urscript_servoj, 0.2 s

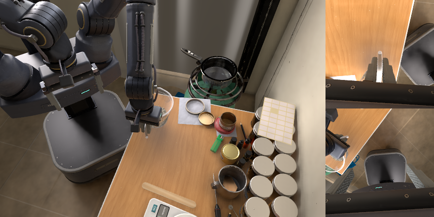R joints -42 32 1 91 -16 73 50, 386 38 898, 0 0 -100, 0 -100 0, 110. L joints 4 39 7 108 -40 40 -11, 443 194 682, 0 0 -100, -70 -71 0, 10. Torso joints 354. Camera 858 51 1387, -53 27 -80, 49 87 -3
servoj([-0.7297, 0.5499, 0.0214, 1.5817, -0.2786, 1.2665, 0.8668]) # right
rq_move(0) # right
servoj([0.0719, 0.6887, 0.1180, 1.8901, -0.6940, 0.6960, -0.1910]) # left
rq_move(232) # left
set_torso([0.354])

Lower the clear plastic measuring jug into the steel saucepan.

servoj([0.0707, 0.6826, 0.1213, 1.8878, -0.6889, 0.7088, -0.1940]) # left
rq_move(255) # left
